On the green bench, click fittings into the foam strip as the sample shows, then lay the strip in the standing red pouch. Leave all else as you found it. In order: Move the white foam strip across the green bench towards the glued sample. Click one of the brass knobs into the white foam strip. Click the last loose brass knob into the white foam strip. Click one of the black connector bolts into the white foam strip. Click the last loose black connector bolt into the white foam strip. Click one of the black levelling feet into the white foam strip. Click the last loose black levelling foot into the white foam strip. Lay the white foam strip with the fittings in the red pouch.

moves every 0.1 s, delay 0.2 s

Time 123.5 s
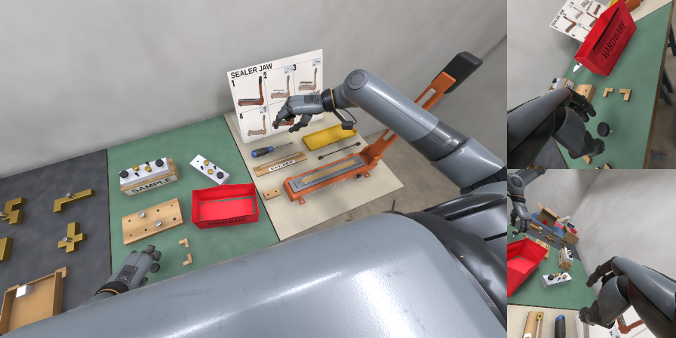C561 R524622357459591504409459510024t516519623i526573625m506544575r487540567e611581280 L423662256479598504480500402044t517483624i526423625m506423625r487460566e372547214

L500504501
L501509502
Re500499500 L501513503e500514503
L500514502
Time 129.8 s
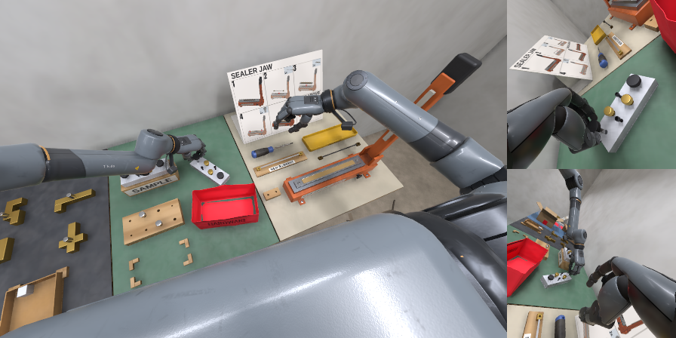C561 R524622357459591504409459510024t516519623i526573625m506544575r487540567e611581281 L443662356487598516422500438019t516470624i525434625m506436625r486457556e394557277

hold
L500500501
L500501501
L500502500
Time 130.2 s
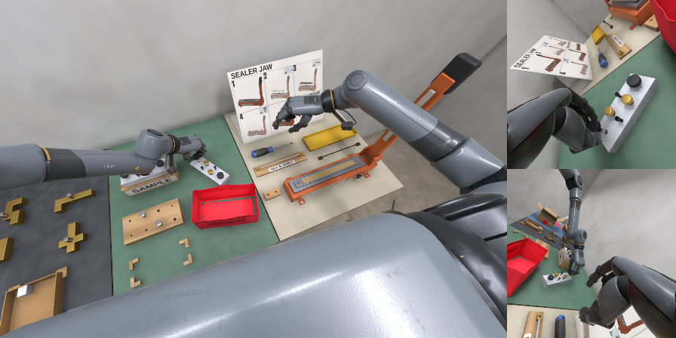C561 R524622357459591504409459510024t516519623i526573625m506544575r487540567e611581281 L443662356487598517422500438019t517471624i525434625m506436625r486457556e394557277

L500504500
L500506500
L500506500
L500504500
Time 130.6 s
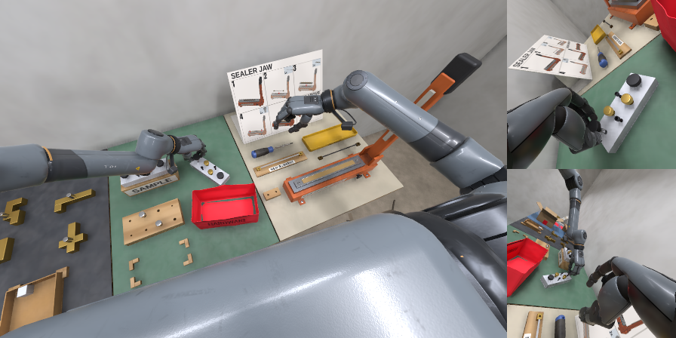C561 R524622357459591504409459510024t516519623i526573625m506544575r487540567e611581281 L443663357487598516422500438019t517471624i525434625m506436625r486457556e394559277

L500501500
hold
Lt501483496
L500500500500500499500
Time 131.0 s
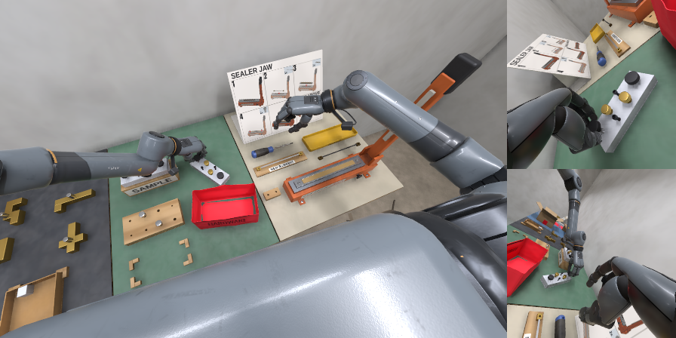C561 R524622357459591504409459510024t516519623i526573625m506544575r487540567e611581281 L443665357487598516422500438019t517471624i525434625m506436625r486457556e395560277

L499503499500500497500
L498507499501500496500
L497511499501500496500
L498511499
